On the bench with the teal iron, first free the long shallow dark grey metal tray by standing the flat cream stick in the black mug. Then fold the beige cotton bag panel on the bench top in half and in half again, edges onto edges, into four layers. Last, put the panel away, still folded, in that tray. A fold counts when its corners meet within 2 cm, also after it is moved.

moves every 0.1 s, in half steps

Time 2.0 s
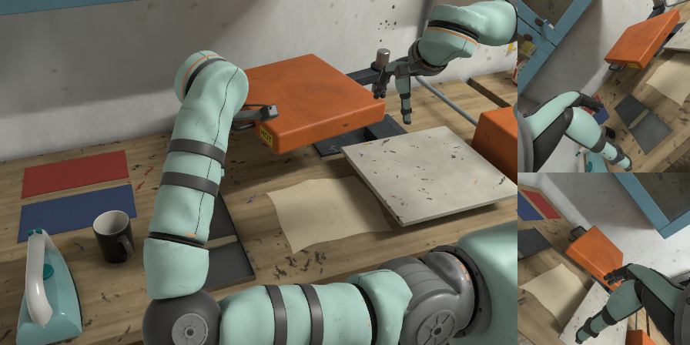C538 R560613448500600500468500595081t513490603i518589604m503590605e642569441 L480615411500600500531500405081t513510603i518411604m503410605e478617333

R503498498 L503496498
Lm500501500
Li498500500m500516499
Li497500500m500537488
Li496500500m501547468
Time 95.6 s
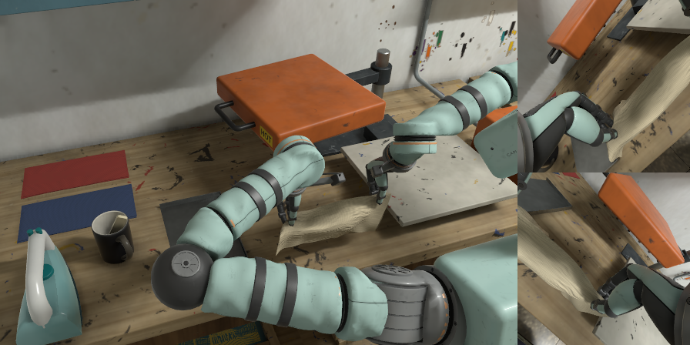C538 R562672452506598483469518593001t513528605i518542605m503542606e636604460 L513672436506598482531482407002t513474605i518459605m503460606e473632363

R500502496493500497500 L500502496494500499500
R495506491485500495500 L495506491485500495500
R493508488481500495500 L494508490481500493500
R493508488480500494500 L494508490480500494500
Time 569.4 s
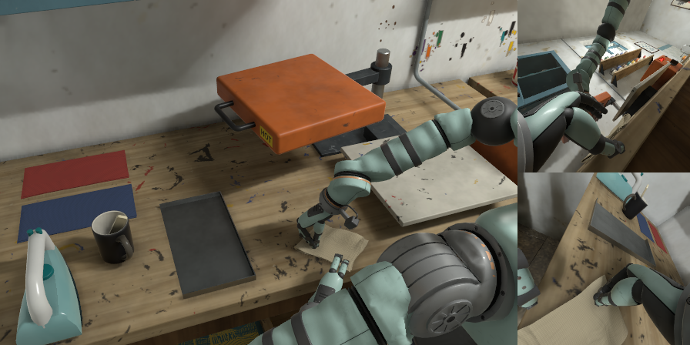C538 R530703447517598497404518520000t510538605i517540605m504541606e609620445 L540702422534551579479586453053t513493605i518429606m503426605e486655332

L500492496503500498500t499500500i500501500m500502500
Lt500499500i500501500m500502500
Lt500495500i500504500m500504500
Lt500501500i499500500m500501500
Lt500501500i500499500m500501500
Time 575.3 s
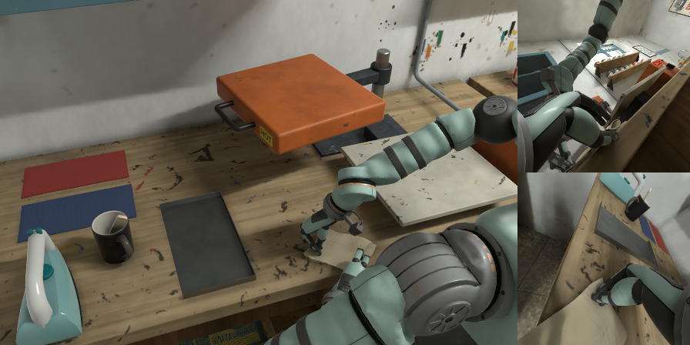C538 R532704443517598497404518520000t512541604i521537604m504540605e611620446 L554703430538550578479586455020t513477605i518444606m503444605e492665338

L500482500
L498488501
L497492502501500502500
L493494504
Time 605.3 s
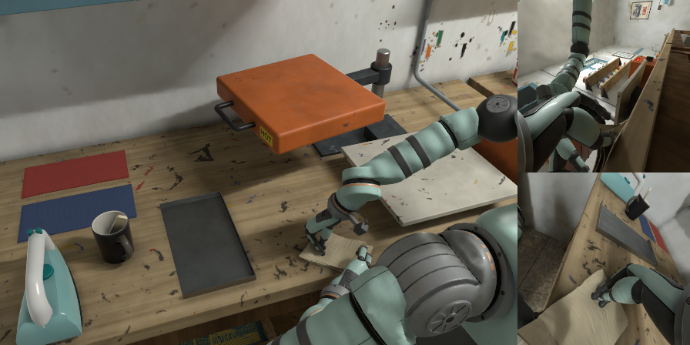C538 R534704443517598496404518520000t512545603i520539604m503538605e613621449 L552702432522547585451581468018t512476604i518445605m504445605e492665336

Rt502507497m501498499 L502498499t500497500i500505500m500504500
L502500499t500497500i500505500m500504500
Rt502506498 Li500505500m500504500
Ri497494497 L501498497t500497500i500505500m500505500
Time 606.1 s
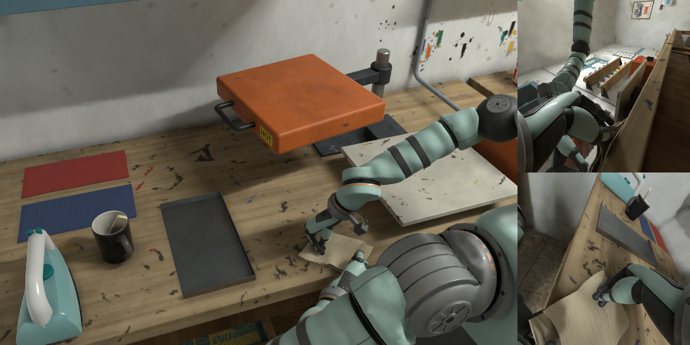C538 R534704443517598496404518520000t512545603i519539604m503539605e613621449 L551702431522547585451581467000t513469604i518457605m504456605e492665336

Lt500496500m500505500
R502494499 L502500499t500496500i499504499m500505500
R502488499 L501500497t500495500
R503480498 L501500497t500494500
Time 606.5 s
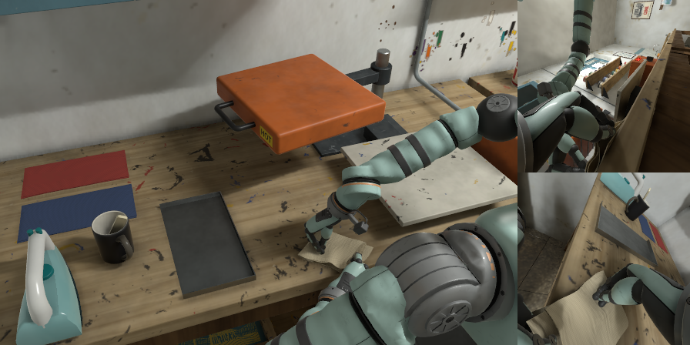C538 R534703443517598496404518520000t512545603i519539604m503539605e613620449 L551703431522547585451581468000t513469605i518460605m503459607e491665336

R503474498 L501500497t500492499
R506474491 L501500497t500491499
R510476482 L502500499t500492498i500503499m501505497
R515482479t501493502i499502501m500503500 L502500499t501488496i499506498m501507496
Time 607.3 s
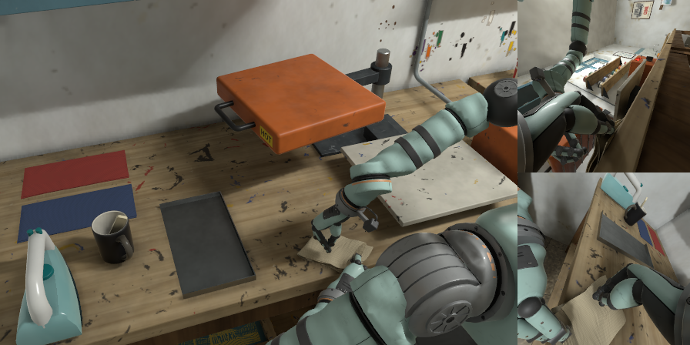C538 R537697439517598497404517520000t512543602i519540605m503540604e615613450 L551704431522547585451581468000t512466606i518460605m503457608e491664336

Rt498494500i501501500
R503496498t498497500m499501501
Ri502502501
hold
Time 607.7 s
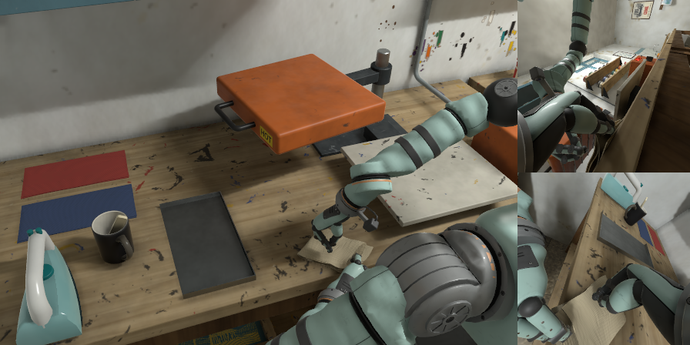C538 R537696438517598497404518520000t512542601i519538604m503539604e615613450 L551704431522547585452581468000t512466606i518460605m503456608e491664336

Rt497497500
Ri502502501 L502500499499500498500
L501500502495500489500
L501498502490500480500
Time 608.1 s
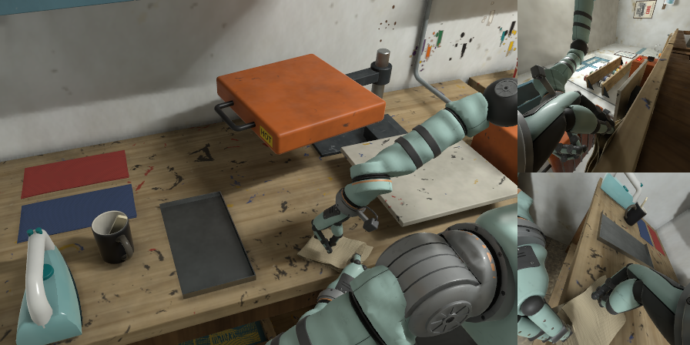C538 R537696438517598497404518520000t512543600i521539605m503539604e615613450 L551704431524547585455583466000t512466606i518460605m503456608e491664337

Ri501503501 L498498501487500475500
L498498501488500472500
L499498503487500471500
L500498500485500472500
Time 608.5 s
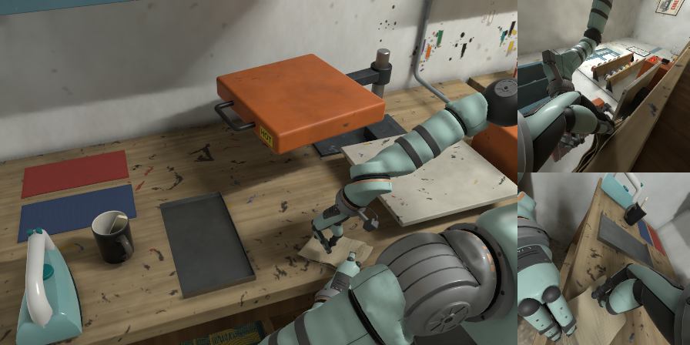C538 R537697438517598496404518520000t512543600i521540605m503539604e615613450 L550703432534550580472586458000t512466606i518460605m503456608e490664338

L500500500485500472500
L498500501487500471500
L498500501486500473500
L501500502487500475500
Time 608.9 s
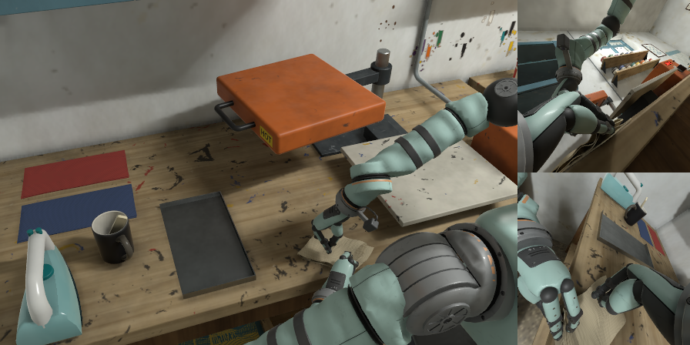C538 R537696438517598497404518520000t512543600i521540605m503539604e615613450 L549703432544549575490586449000t512466606i518460605m503456608e489663340

Rm500502501 L500500500488500477500
L500500500490500480500
Rt496496500 L502500499494500487500
hold
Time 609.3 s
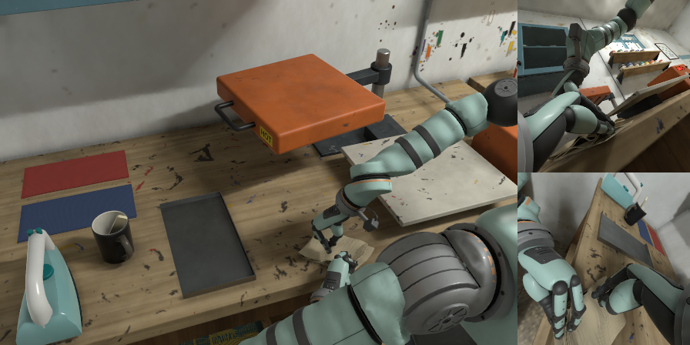C538 R537696438517598496404518520000t512543600i521540605m503539604e615613450 L549703432551548572502583444000t512466606i518460605m503456608e489662341

hold
R501506497i501502500
R499516494
R500520496m500501500
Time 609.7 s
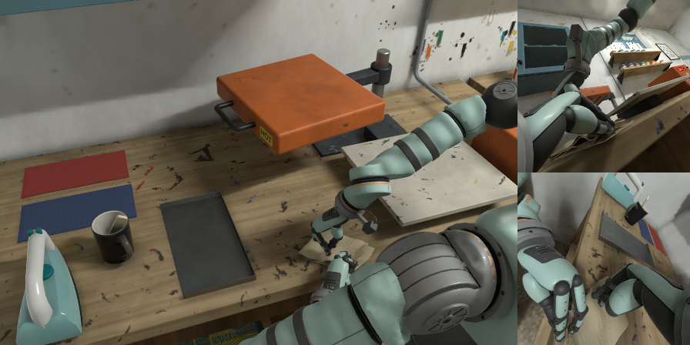C538 R536699438517598496404518520000t512542599i521540605m503539604e614615450 L549703432551547572503583444000t512466606i518460605m503456608e489662341

R501520497
R501518497i502503501
R500514500t497502501i500498499m500498500
Rt498506500i499495498
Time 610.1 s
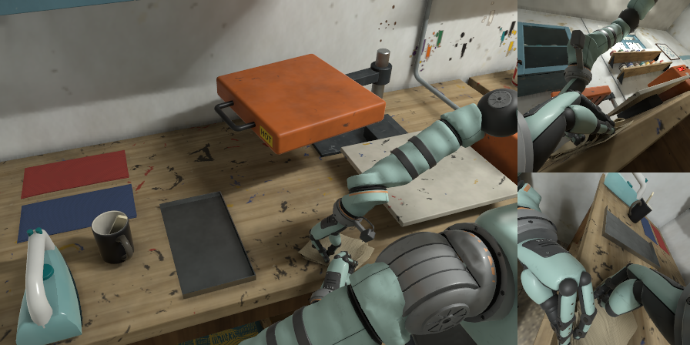C538 R536703438517598496404518520000t512542599i521539605m503539604e613618449 L549703432551547572503583444000t512466606i518460605m503456608e489662341

R500496500t499506501m501498500
R497488499i498497498
R496482500t500505500
R490486504i497496498
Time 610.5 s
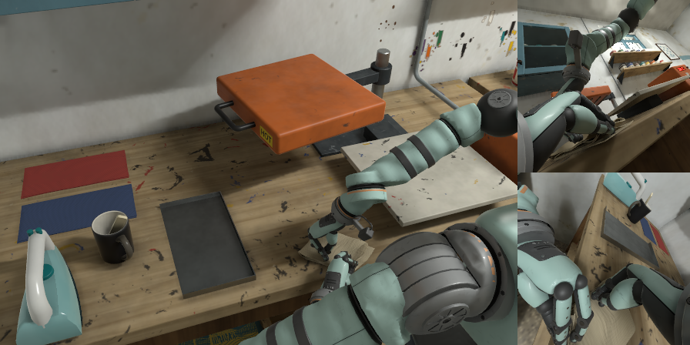C538 R535702438517598496404518520000t512544602i521538604m503539605e613617449 L549703432551547572503583444000t512466606i518460605m503456608e489662341

R486494504
R488502503t500506498
R492508502t499495502i498504501m500502500
R497510502t499493502
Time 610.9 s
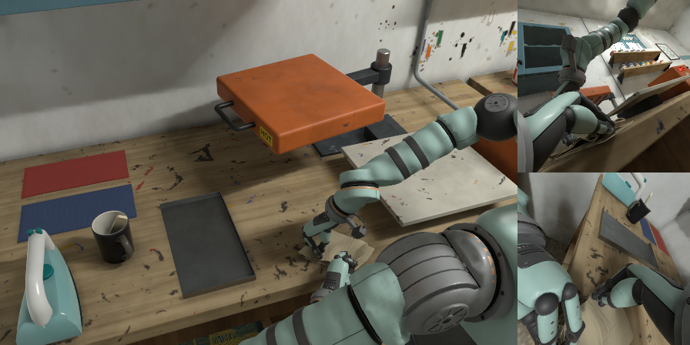C538 R532702439517598496404518520000t512543603i520540605m503540605e611619447 L549703432551547572503583444000t512466606i518460605m503456608e489662341

R498506501i499503501
R502502499t500504499i499494497m500497499
Rt501507499i499492497m500496499
hold
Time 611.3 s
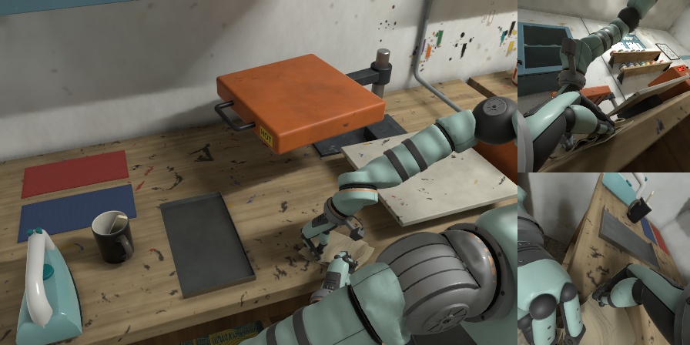C538 R531703439517598496404518520000t512543603i520540605m503539605e611621446 L549703432551547572503583444000t512466606i518460605m503456608e489662341

hold
hold
Rt501507498i496494498 L504496500499500503500t501488496i499505498m500508496
L506492501500500504500t501496498i500498500m500502497
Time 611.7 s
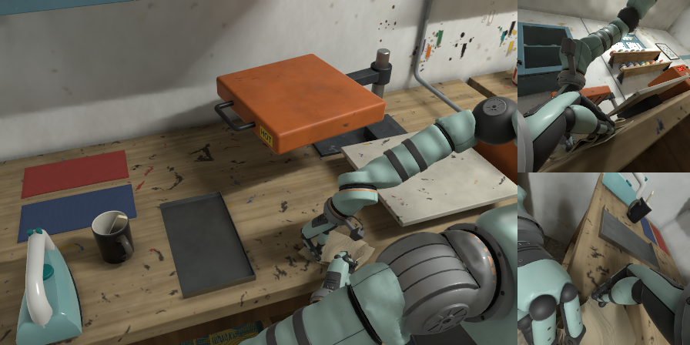C538 R531704439517598497404518520000t512543604i520539605m503539605e611621446 L549703432551548572502583444000t512466606i518460605m503456608e489662341

L504490502502500503500t500505499i500489502m500493499
L503490501502502503500t501507499i501489501m501491499
Rt502506498i498492497 L502492496501502506500t500507499i500492500m501492499
L502496492502500508500t500504499i500494499
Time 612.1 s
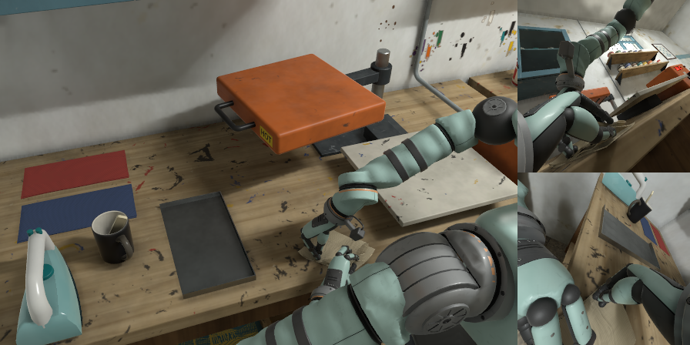C538 R531703439517598496404518520000t511544603i519541605m503539605e611621446 L549702432550549572499583445008t513471605i518452606m504449606e489662341

L499496487505500509500m500499499
L497496483505500509500
L497496480505500509500
L498496478506500513500
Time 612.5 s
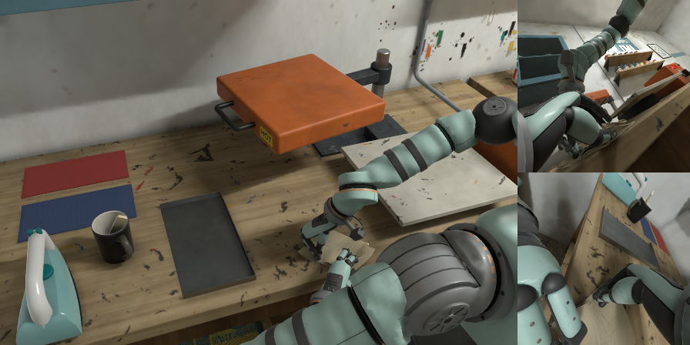C538 R531703439517598497404518520000t511543604i518540605m503539605e611621446 L548702429546549574493585448012t513473604i518448606m504448605e488660338

L499494475507500515500e494486487
L498494471507500515500
L500492465507500515500
L500490462507500512500
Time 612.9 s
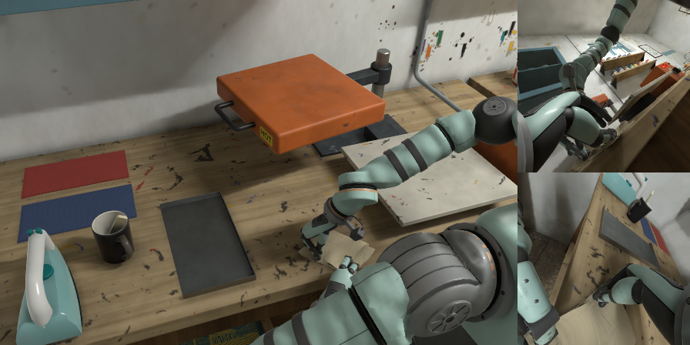C538 R531704439517598496404518520000t511543604i518540605m503539605e611621446 L547701422540550576484586452012t513473604i518448606m504448605e487657333

L499486461506500510500
L499484461505500509500
L501488476
hold
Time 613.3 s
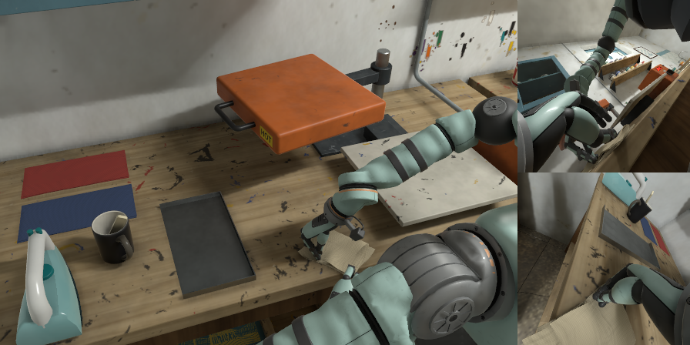C538 R531703439517598497404518520000t511543604i518540605m503539605e611621446 L547699415537550578479587455012t513473604i518448606m504448605e486653328

hold
hold
L502496499
hold
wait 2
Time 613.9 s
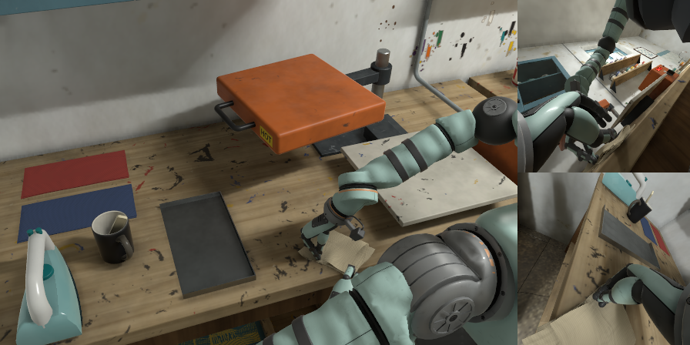C538 R531703439517598497404518520000t511543604i518540605m503539605e611621446 L547699415538550578479587455012t513473604i518448606m504448605e486653328

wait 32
R502492499
R502486499t502503499i499495498m501499499
R502480499t502495501i500502500m500504500
R505474497t501488501i500508501m500509501
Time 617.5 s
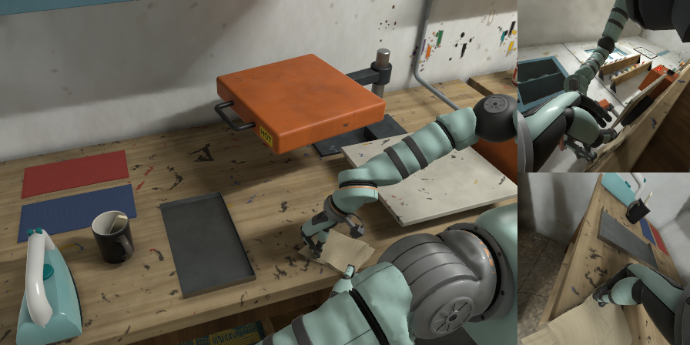C538 R531701440517598496404518520000t512543604i519541605m503540605e611619447 L547699415538550578479587455012t513473604i518448606m504448605e486653328

R516476492500504500500t501488501i499508500m500509500
R529482489500508500500i500507500m500507500
R537490487498512501500t501488502i501506500
R540496485500516500500i500503500
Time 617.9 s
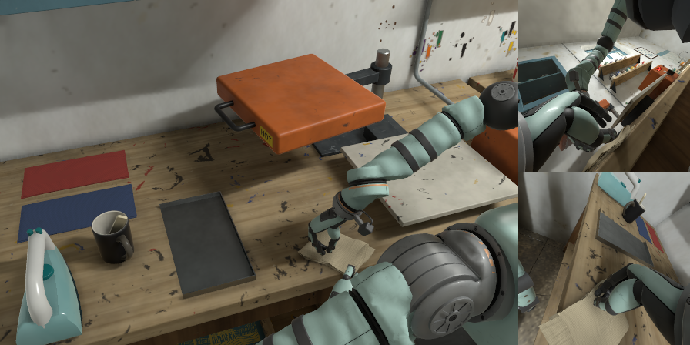C538 R536698438516599495405517525002t512533604i519548605m503548605e614613449 L547699415538550578479587455012t513473604i518448606m504448605e486653328

R540502485500514500500
R537504487500510500500
R529508489
R521510492499502498500
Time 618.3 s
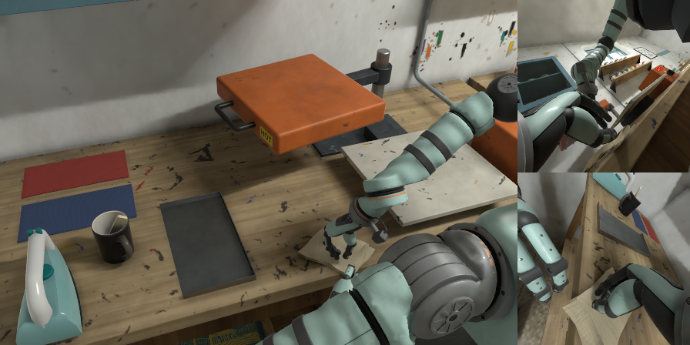C538 R544700435516599494407517533006t512530604i518548605m503548605e617611452 L547699415538550578479587455012t513473604i518448606m504448605e486653328

R513510494
R508508498500500500500
R505506497
R503504498
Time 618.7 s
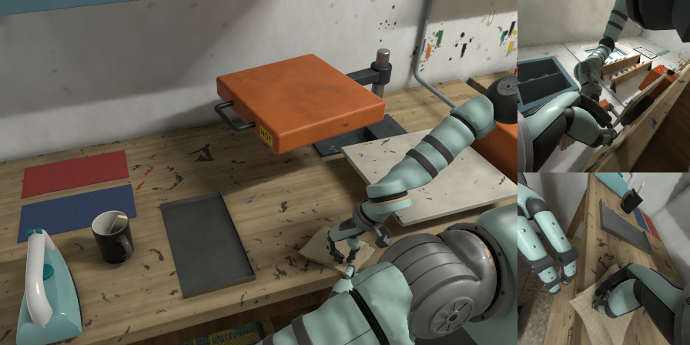C538 R545702434516598494407517533006t512530604i518548605m503548605e617613452 L547699415538550578479587455012t513473604i518448606m504448605e486653328

hold
hold
hold
R502498499
R502500499
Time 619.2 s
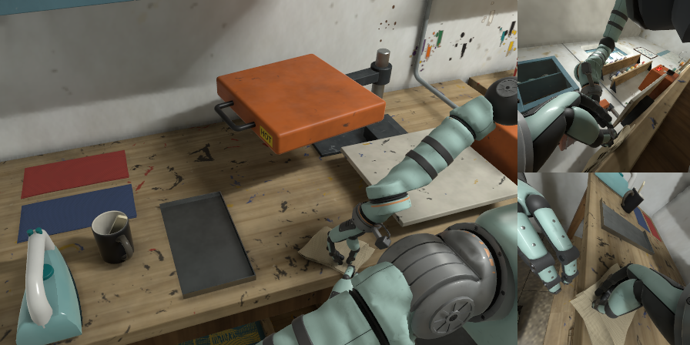C538 R545703434516598494407518533006t512530604i518548605m503548605e617613452 L547699415538550578479587455012t513473604i518448606m504448605e486653328

R503500498
R503500498
R503500498
R505498497
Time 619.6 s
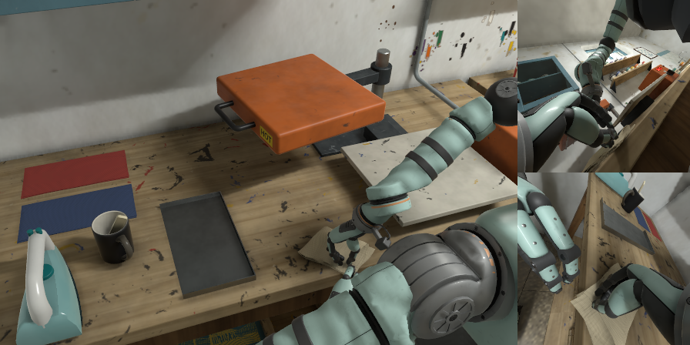C538 R545703434516598494407517533006t512530604i518548605m503548605e617614452 L547699415538550578479587455012t513473604i518448606m504448605e486653328

R507498496i499500500
R510498496
R510498496
R508498498
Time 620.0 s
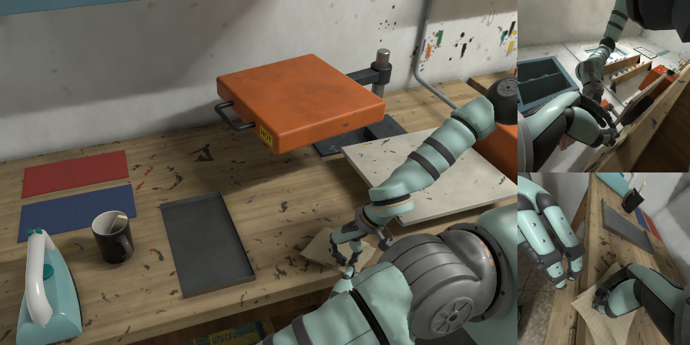C538 R547703433516598494407517533006t512530604i517548605m503548605e618613452 L547699415538550578479587455012t513473604i518448606m504448605e486653328

hold
Rm501500500
hold
Ri501500500
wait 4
Ri500500501
R503496498
hold
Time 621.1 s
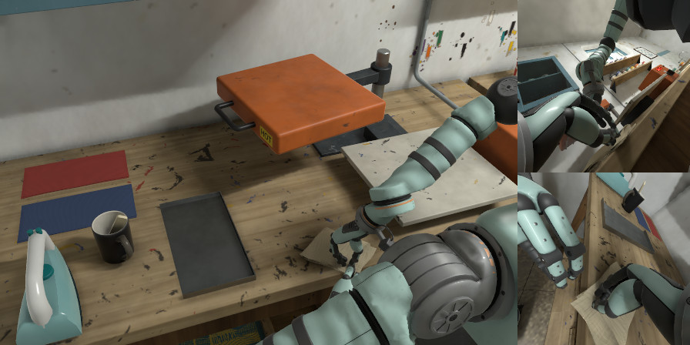C538 R547703433516598494407517533005t512530604i518548606m504548605e618613453 L547699415538550578479587455012t513473604i518448606m504448605e486653328

hold
R503498498
R505498497
R507498496i500501499
R508498498
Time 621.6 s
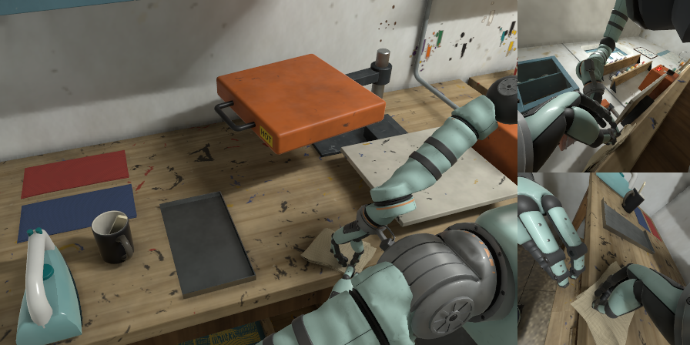C538 R547703433516598494407517533005t512530604i518548606m504548605e618613453 L547699415538550578479587455012t513473604i518448606m504448605e486653328

R508496498
hold
R503498498
R503498498
hold
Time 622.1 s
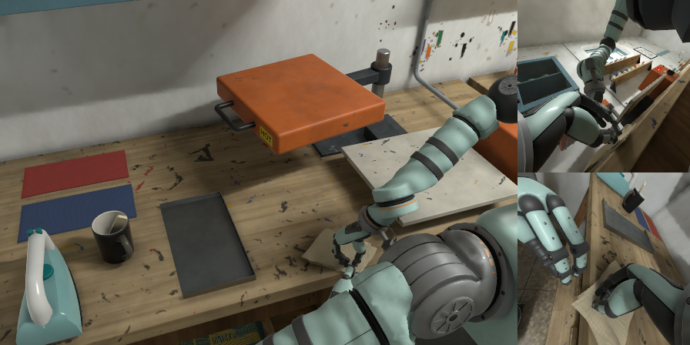C538 R548703433516598494407518533006t512530604i518549605m504548605e619613453 L547699415538550578479587455012t513473604i518448606m504448605e486653328

Ri500499500
hold
hold
R503496498
R503494498
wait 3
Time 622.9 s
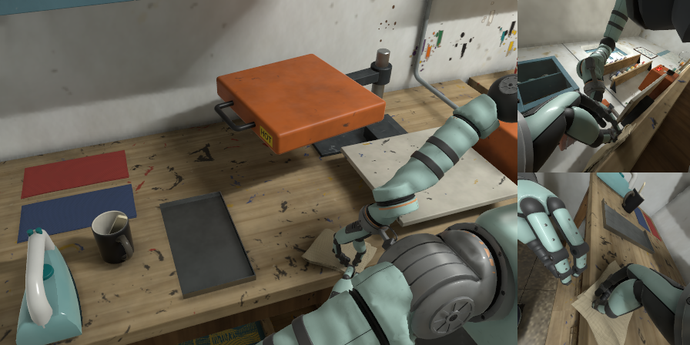C538 R548702433516598494407518533005t512530604i518548605m504548605e619612453 L547699415538550578479587455012t513473604i518448606m504448605e486653328

R506498499
hold
R506498499
R506496499
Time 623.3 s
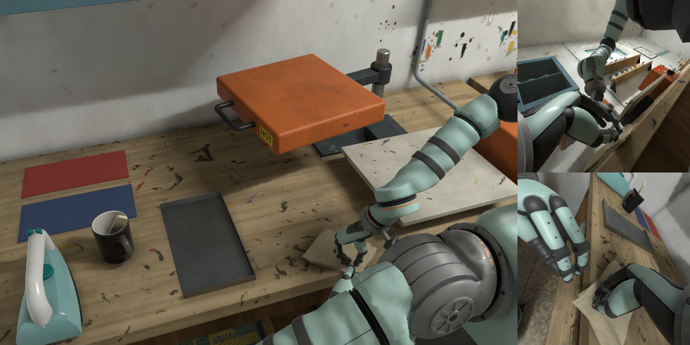C538 R549703433516598494407517533005t512530604i518548605m504548605e619612453 L547699415538550578479587455012t513473604i518448606m504448605e486653328

R506496499
hold
R503498498
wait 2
R503490498t500501500i500498500m500498500 Lt500503500i500497500m500497500
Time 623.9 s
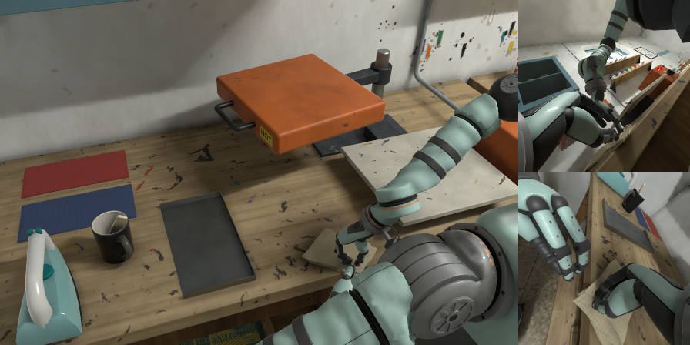C538 R549702433516598494407518533005t512530604i518548605m504548605e619612453 L547699415538550578479587455012t513473604i518448606m504448605e486653328

R502482499t500503500i500496500m500496500e504494502
R494476506500496500500i500496500e504492502 Lm500498500
R485476514500490500500t500503500i500495500m500496500
R473484521500484500500t500503500m500497500
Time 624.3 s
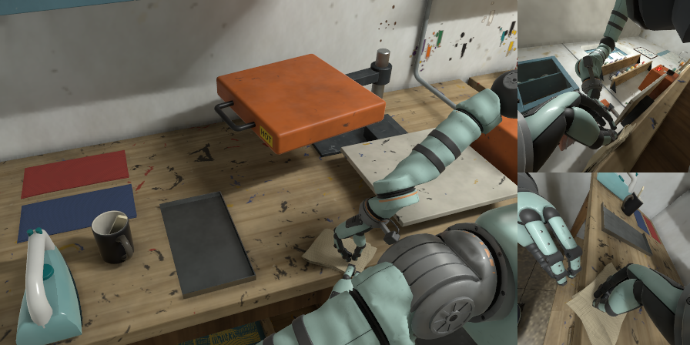C538 R548698434517598494406518530000t512533604i518544605m504544605e620610454 L547699415538550578479587455018t512476604i518445606m504445605e486653328

R465494526500480500500t500503501
R469504526501486502500t500503500
R476512522501494502500t501503499i499496499m500499500
R485516514t501508497i499494498m500497499
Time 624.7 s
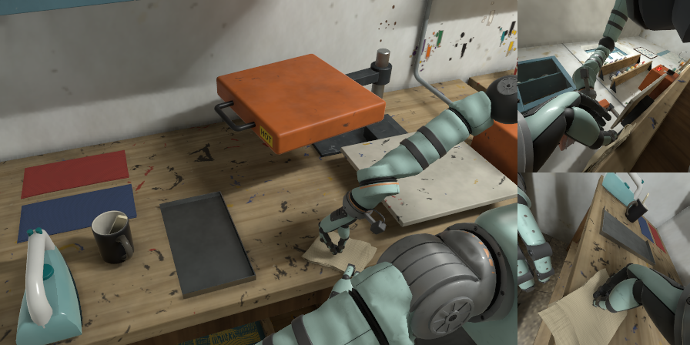C538 R540700440517598496404518520000t512534605i518543606m504542605e617613452 L547699415538550578479587455018t512476604i518445606m504445605e486653328

R496518505t501504498i499496498m500498499
R501514502t501504499
R502508499
Rt501506498i500496498m500498499
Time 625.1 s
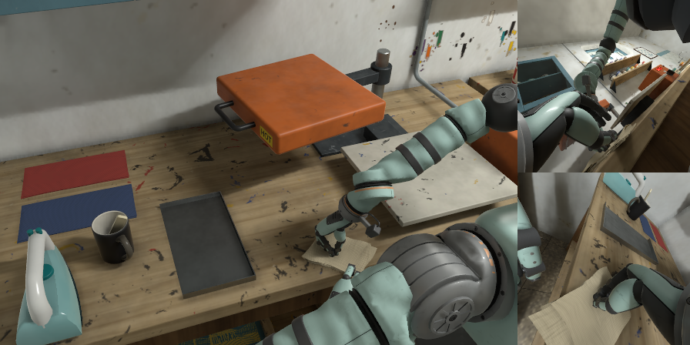C538 R539703441517598496404518520000t512533605i517540605m504541605e616616451 L547699415538550578479587455018t512476604i518445606m504445605e486653328

R503500498t502509497i500495498
R504500495m500498499 L508498505499500503500
R505498492t502509497m500498499 L512498512500500504500
R504496491t502509497i499496498 L518496517503500505500
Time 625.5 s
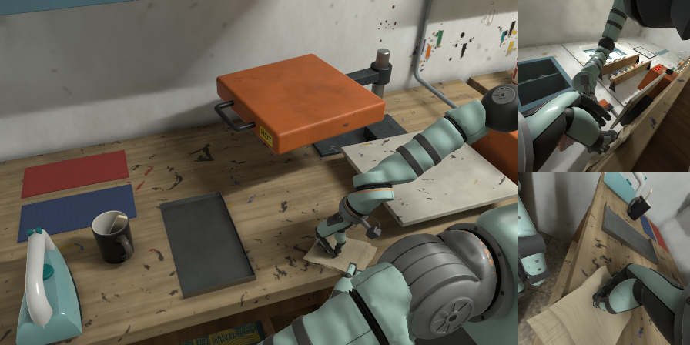C538 R540704440517598496404517520000t511534604i518539604m504541604e616617451 L548699416537550578477586455018t512476604i518445606m504445605e487654328

R504498491 L524496523504500507500
R505498490 L525496525502500508500
R506496491 L523496526502500508500
R506498491 L521496522504500507500
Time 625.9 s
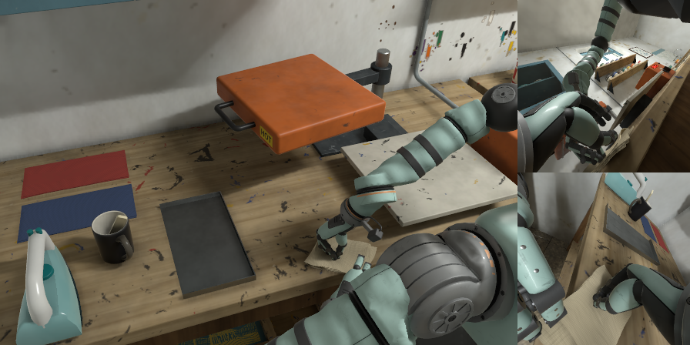C538 R540704439517598496404517520000t511534604i518538604m504541604e616616451 L552699422534550580472586457018t512476604i518445606m504445605e489659331

R505498492 L518496517503500505500
L513498511
L508498505
R503498498
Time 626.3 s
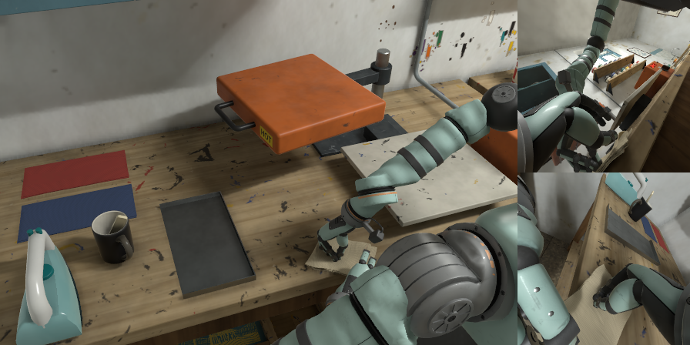C538 R540704438517598496404517520000t511534604i517538604m504541604e616616451 L555699425533550580471586459018t512476604i518445606m504445605e491662332

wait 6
L502498499501500502500
hold
hold
L503496498
hold
hold
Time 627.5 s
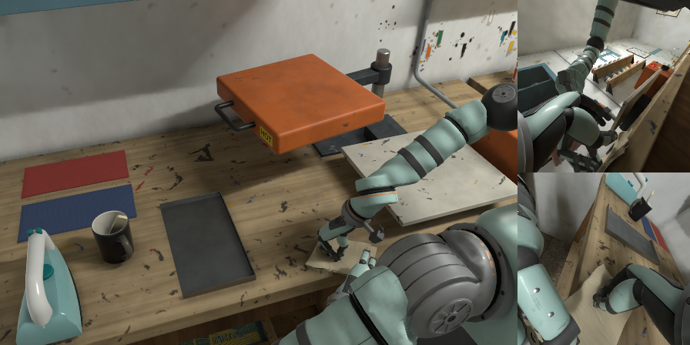C538 R541704438517598496404517520000t511534604i518539604m504541604e616616451 L555699425533550580470586459018t512476604i518445606m504445605e491662332

hold
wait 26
L506506506
L510514513
L506516510
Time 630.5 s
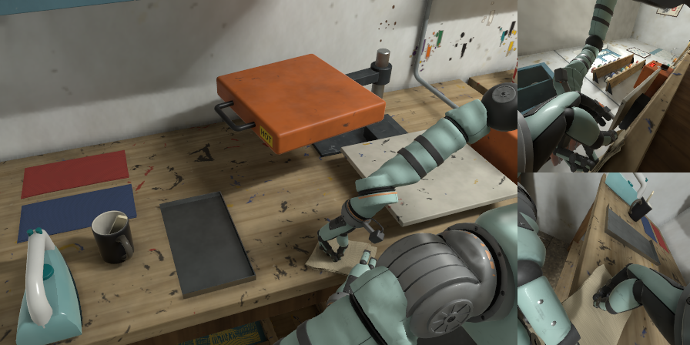C538 R541704438517598496404517520000t511534604i518539604m504541604e616616451 L555700426533550580470586459018t512476604i518445606m504445605e492664333

L503514505
L502512503
L500512504
L499512506
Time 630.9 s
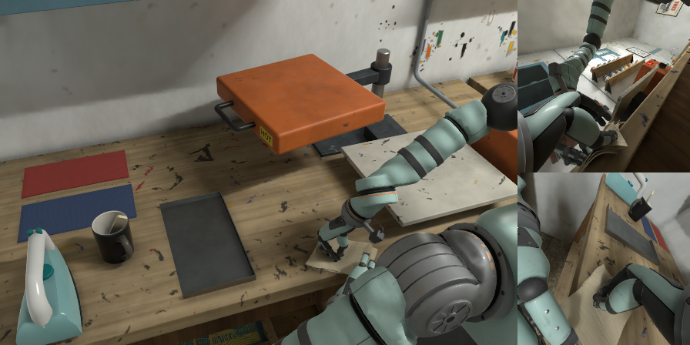C538 R541704438517598496404517520000t511534604i518539604m504541604e616616451 L556704428533550580470586459018t512475604i518445606m504445605e493666335

L499510506
R502498499 L498508504t500501501
L495504503t500502501
L491500501
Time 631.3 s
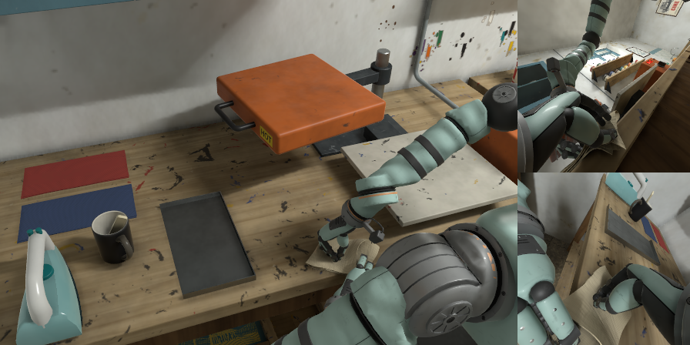C538 R541704437517598496404517520000t511534604i518539604m504541604e616616451 L555706429533550580470586459016t513474604i518445606m504445605e493667337

L487498498t499504501e490488506
L487496498
L489496497t498504501
L492492498t498504501
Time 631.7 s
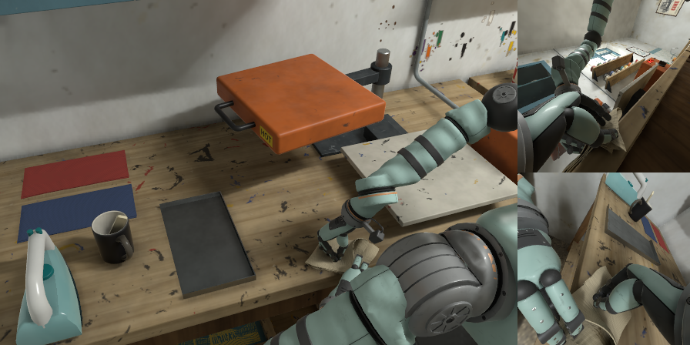C538 R540704437517598496404517520000t511534604i518539604m504541604e616616451 L552706428533550580470586459017t514475605i518445606m504445605e491664337

L493490500t497504501
hold
L500496500t497503500
hold
Lt498502499
Lt498501499m499500500
hold
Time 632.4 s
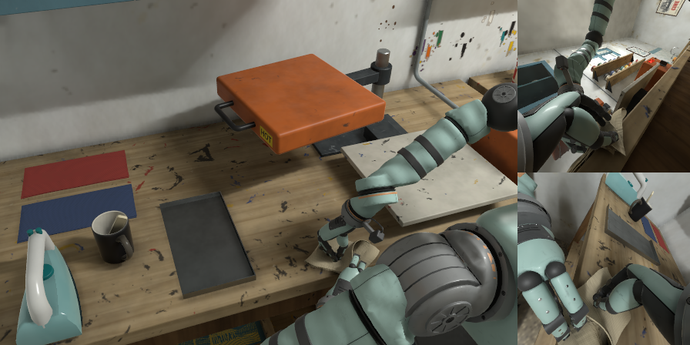C538 R540704438517598496404517520000t511534604i518539604m504541604e616616451 L551705428533550580470586459020t513478604i518445606m503446605e490663337

L502496499t498500500
L503494501498500497500
L503490501496500493500
L504488502496500490500t499499500
